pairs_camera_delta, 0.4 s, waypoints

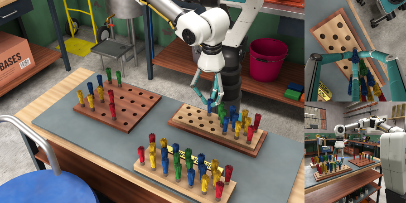R 200 1 1105, 9 78 62, 100 -4 -9, 13, tips 0 -12 198, 11 6 198, -12 7 198. Base. Camera 1659, -6 -77 -63

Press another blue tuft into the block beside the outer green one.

position x=+0 y=+11 z=+9 rotation rx=+0.3 ry=-0.1 rz=+0.0 grip=+1 thumb thumb_x=+0 thumb_y=+20 thumb_z=-8 index index_x=-26 index_y=-15 index_z=-12 middle middle_x=+25 middle_y=-15 middle_z=-12 | base forward=+0 left=+0 turn_left=+0.0
